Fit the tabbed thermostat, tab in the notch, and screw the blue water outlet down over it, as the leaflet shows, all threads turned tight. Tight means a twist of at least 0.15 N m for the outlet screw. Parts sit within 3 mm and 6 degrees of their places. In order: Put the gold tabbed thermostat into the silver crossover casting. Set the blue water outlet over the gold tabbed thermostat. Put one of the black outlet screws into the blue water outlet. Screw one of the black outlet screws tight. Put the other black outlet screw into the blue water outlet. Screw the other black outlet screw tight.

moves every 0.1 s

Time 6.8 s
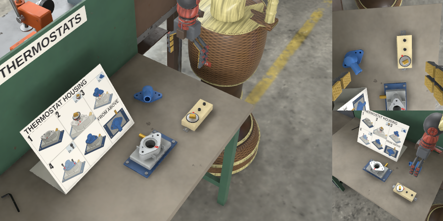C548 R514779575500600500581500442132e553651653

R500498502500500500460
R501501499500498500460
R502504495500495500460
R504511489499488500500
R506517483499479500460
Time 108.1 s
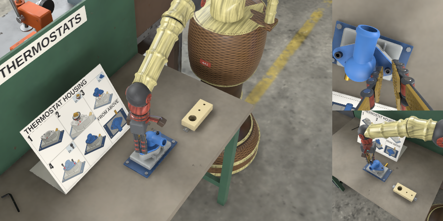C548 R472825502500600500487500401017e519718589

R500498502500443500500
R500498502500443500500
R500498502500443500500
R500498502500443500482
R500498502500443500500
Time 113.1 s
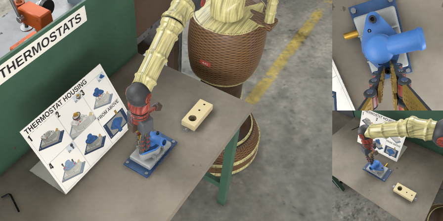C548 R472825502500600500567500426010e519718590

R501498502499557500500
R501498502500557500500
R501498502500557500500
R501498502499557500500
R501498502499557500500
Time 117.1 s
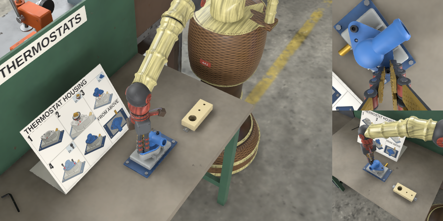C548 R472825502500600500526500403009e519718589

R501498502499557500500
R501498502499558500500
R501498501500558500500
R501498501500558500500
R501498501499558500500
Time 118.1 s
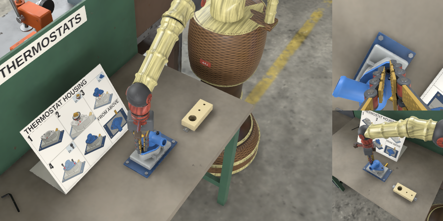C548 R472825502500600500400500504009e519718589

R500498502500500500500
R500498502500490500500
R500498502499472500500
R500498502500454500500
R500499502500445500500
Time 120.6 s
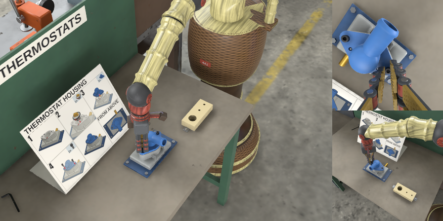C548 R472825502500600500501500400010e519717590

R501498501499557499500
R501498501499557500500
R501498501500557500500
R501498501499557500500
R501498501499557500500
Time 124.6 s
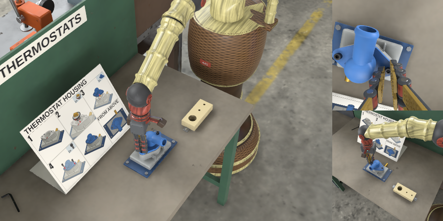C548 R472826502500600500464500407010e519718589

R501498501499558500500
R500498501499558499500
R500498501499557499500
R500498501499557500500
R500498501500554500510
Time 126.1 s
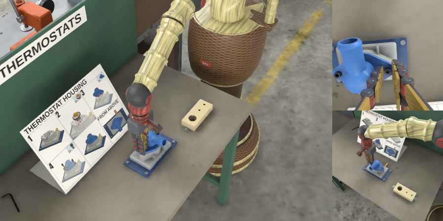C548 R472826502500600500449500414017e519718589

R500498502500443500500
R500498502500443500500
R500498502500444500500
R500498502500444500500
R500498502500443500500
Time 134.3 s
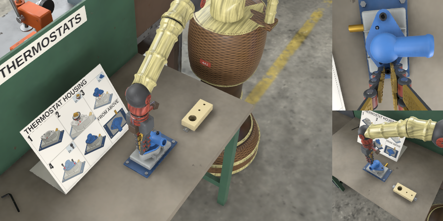C548 R472826502500600500574500433010e519718589

R501498502500542500500
R500498502500534500500
R500498502500529500500
R500498502499529500500
R500498502499529500500
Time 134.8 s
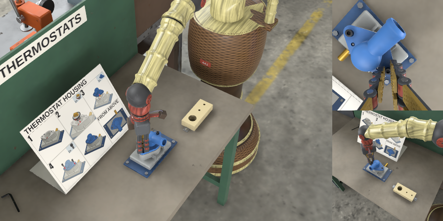C548 R472826502500600500525500403010e519718589

R501498502500527500500
R501498501500517499500
hold
R500498502499501500500
hold
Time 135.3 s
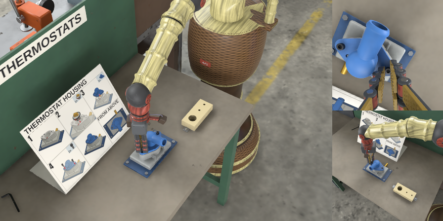C548 R472826502500600500494500400010e519718589

hold
R501498501500512500500
R501498501500525500500
R501498501500531500500
R501498502499530500500
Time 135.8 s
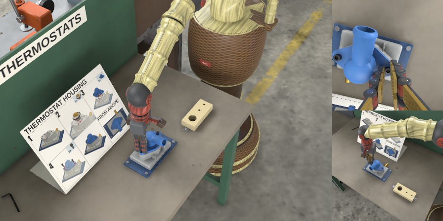C548 R472826502500600500466500406010e519718589

R501498502499519500500
hold
R500498501500501499500
hold
hold
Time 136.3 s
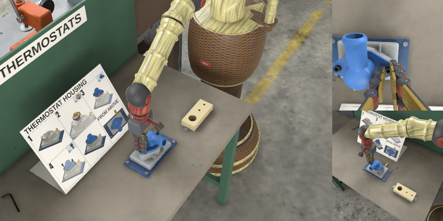C548 R472826502500600500451500413009e519718589

R501498502500507500500
R501498502500513500500
R501498502499516500500
R500498502499517500500
R500498502500518500500
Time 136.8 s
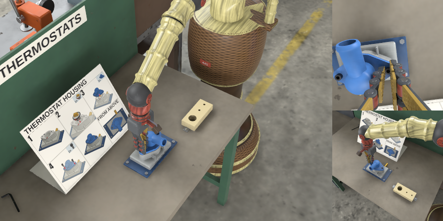C548 R472826502500600500434500425009e519717590

R500498501500517500500
R500498501500510500500
hold
hold
R500498502499508500500
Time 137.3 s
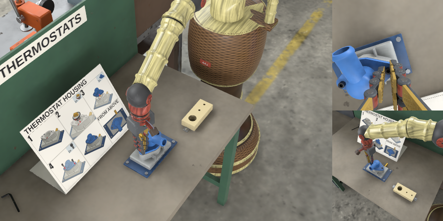C548 R472826502500600500424500435009e519718589

R500498502499515500500
R500499502500517500500
R500499502500517500500
R500499502500517500500
R500499502500516500500
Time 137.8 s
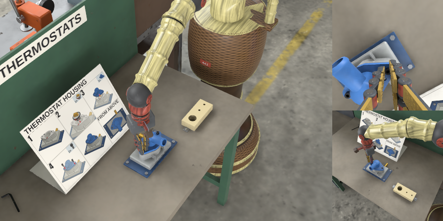C548 R472826502500600500409500459011e519718589

R500499503500510500500
hold
R500498503500501500500
hold
hold
R500498503500501500510
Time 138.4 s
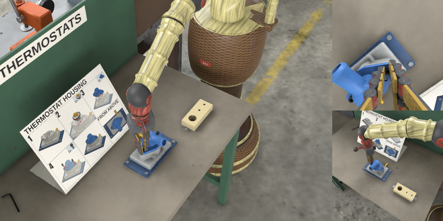C548 R472826501500600500405500468011e519718589

R500498503500501500506
hold
hold
hold
hold
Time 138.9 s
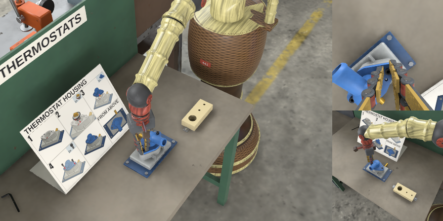C548 R472826501500600500405500469015e519718589

hold
hold
R499492503
R500485503
R499474503
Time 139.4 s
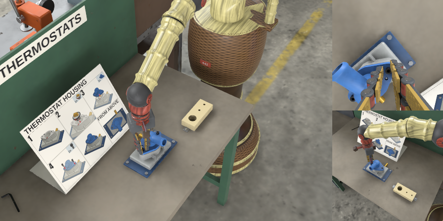C548 R472825501500600500405500469017e519717590

R500465503
R501456504500499500500
R504450507500497500540
R509449517500494500540
R515454529500492499540
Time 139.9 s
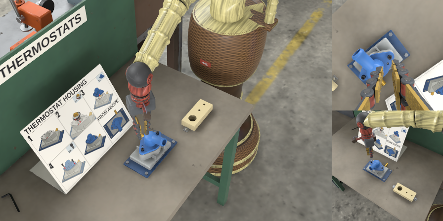C548 R474802505500600500406499465017e522702596

R519465538500492499540
R520475541501493500540
R518485537501494500540
R515490530501495499539
R511495521501497499500
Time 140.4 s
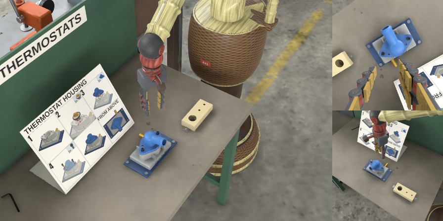C548 R483790523500600499411499454049e530681610

R507497514
R503498508
hold
hold
hold
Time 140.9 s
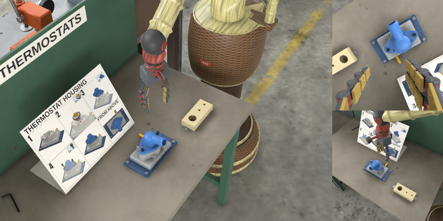C548 R485790526500600500412500453070e531679613

hold
hold
hold
hold
hold
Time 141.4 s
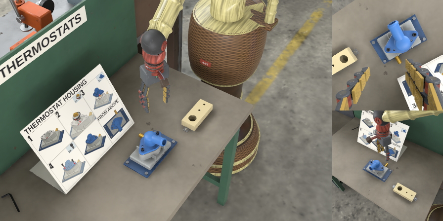C548 R485790526500600500412500453070e531679613

hold
hold
hold
hold
hold
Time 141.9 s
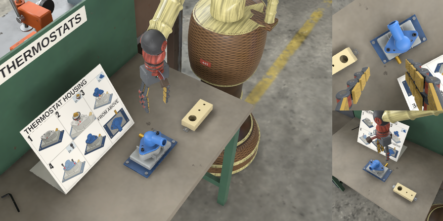C548 R485790526500600500412500453070e531679613

done
